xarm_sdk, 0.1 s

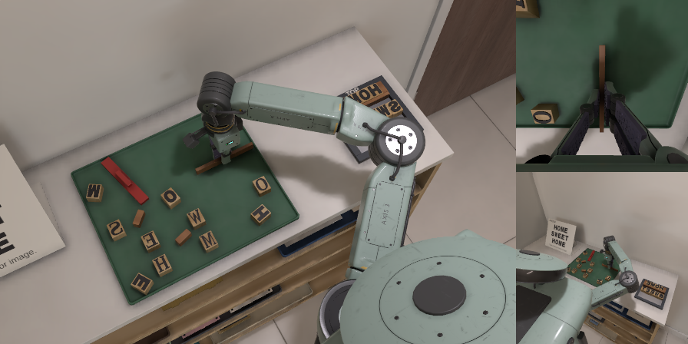R 716 -59 37, 0 0 -100, 99 -15 0, 7. Base. Camera 147 267 1226, 36 -27 -89, -61 -79 -1
arm.set_servo_cartesian([716.1, -59.0, 37.2, 180.0, -0.2, 81.3])
arm.set_gripper_position(49)
base.move(0.0, 0.0, 0.0)

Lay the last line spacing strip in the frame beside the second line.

arm.set_servo_cartesian([716.7, -59.8, 55.1, 180.0, -0.2, 81.3])
arm.set_gripper_position(0)
base.move(-0.2, -0.1, 0.0)
